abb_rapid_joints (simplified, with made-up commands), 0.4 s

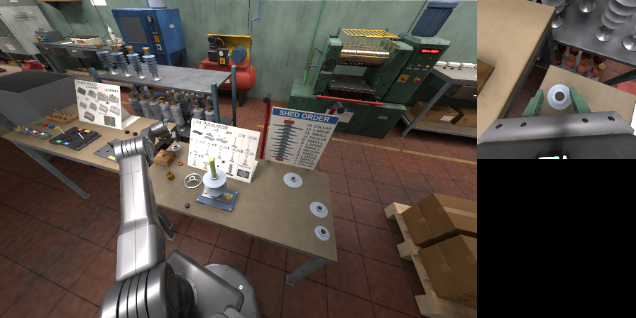R joints 40 86 19 -11 43 -160, 682 -636 62, 33 -44 -84, -80 -59 0, 52. Torso joints 459. Base. Head -62 45. Camera -130 -75 764, 33 -63 -71, -89 -46 0
MoveAbsJ [39.6,85.9,19.0,-11.2,43.1,-160.1], v10, fine, tool0;
g_MoveTo 51.9;
Set_torso [459.4];
Set_base [0.0,0.0,0.0];
Set_head [-62.4,44.9];

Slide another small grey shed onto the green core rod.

MoveAbsJ [39.8,86.8,18.3,-11.1,43.0,-160.4], v10, fine, tool0;
